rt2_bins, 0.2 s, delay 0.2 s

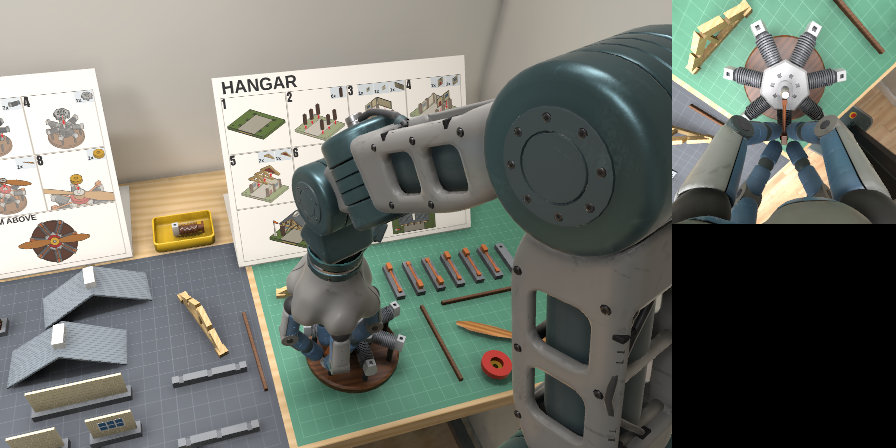R 441 -91 86, 0 -1 -100, -98 22 0, 16, tips 0 -18 157, 18 0 157, 0 17 158, -17 0 158. Base. Camera 74 100 688, 65 -33 -68, -42 -91 5

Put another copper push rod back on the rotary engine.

0 131 119 149 128 128 114 221 128 128 128 128 128 128 128 128 128 128 128 128 128 128 128
